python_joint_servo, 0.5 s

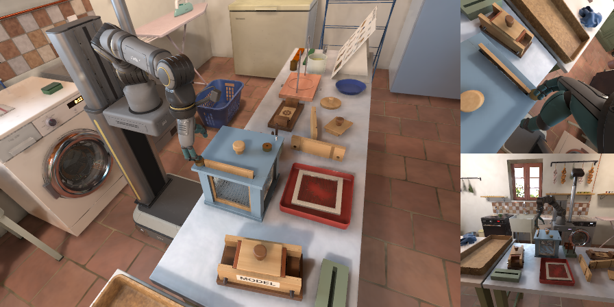R joints 55 47 45 61 -37 82 75, 505 -254 230, 1 53 -85, -1 -85 -53, 51, tips 12 8 105, 20 72 105, 6 71 106. Torso joints 571. Base. Camera 831 -668 659, -37 64 -67, 90 42 -10
arm.servo_j([0.962, 0.823, 0.787, 1.056, -0.637, 1.429, 1.304])
arm.gripper.move(0.051)
arm.move_thumb(0.012, 0.008, 0.105)
arm.move_index(0.020, 0.072, 0.105)
arm.move_middle(0.006, 0.071, 0.106)
torso.move(0.571)
base.move(0.000, 0.000, 0.000)

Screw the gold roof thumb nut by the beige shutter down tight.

arm.servo_j([1.058, 0.967, 1.043, 0.962, -0.783, 1.466, -0.079])
